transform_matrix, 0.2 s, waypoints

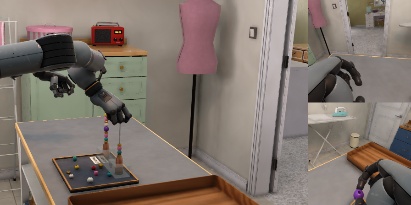R 623 -94 202, 38 23 -90, 39 -92 -7, 5, tips 17 30 107, 25 59 109, 6 44 67, -13 41 59. L 530 293 213, 26 -42 -87, -86 -51 -1, 10, tips 17 -28 107, 26 -64 109, 6 -44 75, -13 -40 66. Base. Camera 78 -1494 640, 42 88 -23, 90 -43 4
right matrix: 0.839 0.387 0.382 0.623 0.321 -0.919 0.227 -0.094 0.439 -0.068 -0.896 0.202; gripper: 0.005; thumb: 0.017 0.030 0.107; index: 0.025 0.059 0.109; middle: 0.006 0.044 0.067; ring: -0.013 0.041 0.059
left matrix: 0.438 -0.860 0.263 0.530 -0.748 -0.511 -0.424 0.293 0.499 -0.011 -0.866 0.213; gripper: 0.010; thumb: 0.017 -0.028 0.107; index: 0.026 -0.064 0.109; middle: 0.006 -0.044 0.075; ring: -0.013 -0.040 0.066
base: 0.000 0.000 0.000

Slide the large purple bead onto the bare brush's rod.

right matrix: 0.839 0.389 0.381 0.624 0.324 -0.919 0.224 -0.094 0.438 -0.064 -0.897 0.196; gripper: 0.000; thumb: 0.018 0.034 0.106; index: 0.025 0.056 0.107; ring: -0.013 0.041 0.060
left matrix: 0.442 -0.858 0.262 0.530 -0.747 -0.514 -0.422 0.294 0.497 -0.009 -0.868 0.213; thumb: 0.016 -0.028 0.108; index: 0.025 -0.064 0.109; middle: 0.006 -0.044 0.074
base: 0.001 0.000 0.000
